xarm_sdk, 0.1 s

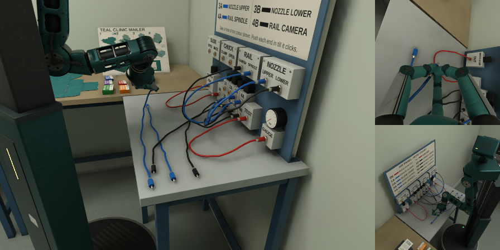R 367 -17 116, 73 21 -65, 55 -75 37, 0, tips 0 -11 149, 0 0 144, -10 6 150. Base. Camera -360 -697 444, 73 50 -46, 57 -82 2
arm.set_servo_cartesian([366.7, -17.1, 115.6, 150.1, -41.3, 56.7])
arm.set_gripper_position(0)
arm.move_thumb(0.0, -11.3, 149.1)
arm.move_index(0.1, 0.1, 144.3)
arm.move_middle(-10.3, 5.9, 150.3)
base.move(0.0, 0.0, 0.0)

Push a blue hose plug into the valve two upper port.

arm.set_servo_cartesian([383.2, -53.3, 134.0, 149.8, -40.9, 47.8])
arm.set_gripper_position(52)
arm.move_thumb(0.0, 6.3, 138.5)
arm.move_index(-12.4, -7.4, 133.7)
arm.move_middle(14.3, -8.6, 130.7)
